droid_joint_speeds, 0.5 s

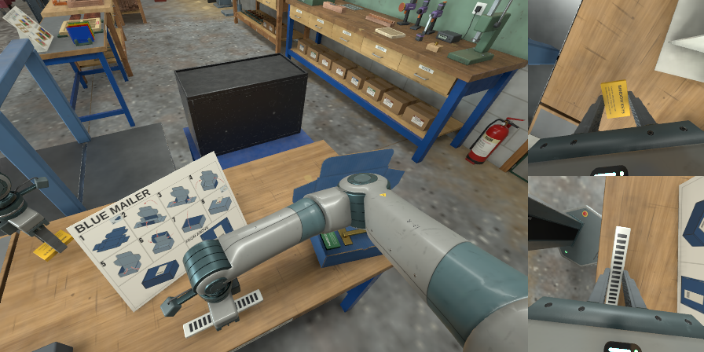R joints 64 0 -102 118 62 -92 5, 313 99 102, 0 0 -100, 91 42 0, 29. L joints 81 76 -110 86 90 -61 -15, 496 633 101, 0 0 -100, -43 -90 0, 54. Torso joints 891. Base. Head 0 46. Camera 136 4 768, 69 0 -72, 0 -100 0

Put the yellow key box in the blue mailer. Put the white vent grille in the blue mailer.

[0.11, 0.52, 0.10, 0.20, 0.07, 0.07, -0.07, 0.85, 0.30, 0.03, 0.19, 0.33, -0.04, -0.48, 0.42, 0.66, 0.003, 0.000, 0.000, 0.000, 0.00, 0.00]
